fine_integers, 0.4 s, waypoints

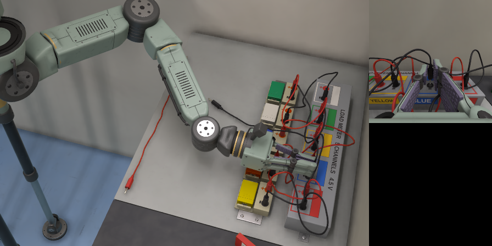R 913 -187 103, 94 -32 -8, -32 -95 0, 12. Base. Camera 621 -873 1084, 1 64 -77, 100 -2 -1
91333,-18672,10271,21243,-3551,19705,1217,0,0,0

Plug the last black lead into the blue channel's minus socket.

91337,-18543,9247,21247,-3541,19703,965,9,-4,-1
